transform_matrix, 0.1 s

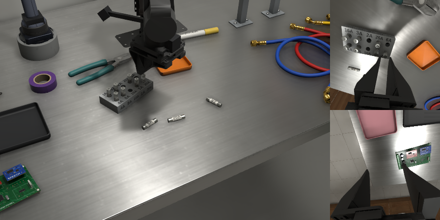R 397 -296 119, -4 1 -100, -6 100 2, 75. L 273 166 61, 0 0 -100, -39 92 0, 19. Camera 966 -165 610, -65 37 -66, 48 88 1
right matrix: -0.997 -0.063 -0.039 0.397 -0.064 0.998 0.014 -0.296 0.038 0.017 -0.999 0.119; gripper: 0.075
left matrix: -0.920 -0.391 -0.002 0.273 -0.391 0.920 -0.003 0.166 0.003 -0.002 -1.000 0.061; gripper: 0.019

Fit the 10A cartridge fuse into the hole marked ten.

left matrix: -0.920 -0.391 -0.001 0.271 -0.391 0.920 -0.003 0.167 0.002 -0.002 -1.000 0.051
